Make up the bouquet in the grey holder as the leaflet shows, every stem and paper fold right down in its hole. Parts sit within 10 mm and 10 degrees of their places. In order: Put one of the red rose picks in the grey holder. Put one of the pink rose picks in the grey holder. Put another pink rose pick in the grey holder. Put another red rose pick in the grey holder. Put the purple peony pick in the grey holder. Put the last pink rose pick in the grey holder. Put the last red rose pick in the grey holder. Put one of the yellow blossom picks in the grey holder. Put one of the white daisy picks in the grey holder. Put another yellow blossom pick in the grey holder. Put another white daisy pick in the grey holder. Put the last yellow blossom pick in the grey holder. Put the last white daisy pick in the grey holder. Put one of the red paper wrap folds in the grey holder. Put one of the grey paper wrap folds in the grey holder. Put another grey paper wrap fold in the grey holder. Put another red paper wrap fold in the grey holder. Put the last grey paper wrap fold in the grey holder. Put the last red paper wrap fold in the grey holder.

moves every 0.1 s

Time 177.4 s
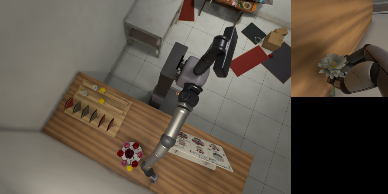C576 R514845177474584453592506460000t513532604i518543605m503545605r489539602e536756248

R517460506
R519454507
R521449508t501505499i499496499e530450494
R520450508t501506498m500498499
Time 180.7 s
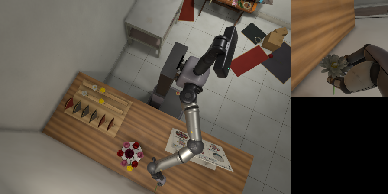C576 R524813180474585454592507460000t513532604i518542605m503545605r489539602e570740241

Re516535498
hold
hold
hold
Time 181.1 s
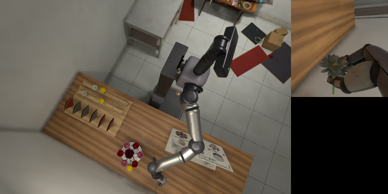C576 R524813180474585454592507460000t513532604i518542605m503545605r489539602e574749241

hold
hold
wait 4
R500493501498502497500
R500486501495504495500
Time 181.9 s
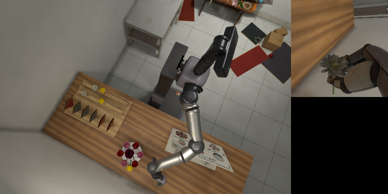C576 R524812180474584453591505460000t513532604i518542605m503545605r489539602e574749241

R499479501492507492500
R500474502490509489500
R500470502489511487500
R499469502488513485500
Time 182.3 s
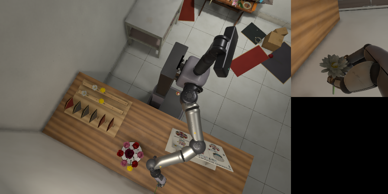C576 R524804180479582447586490451000t513532604i518542605m503545605r489539602e575745241

R499470502487514484500
R498472503487515484500
R498475504487515484500
R498477504488515484500
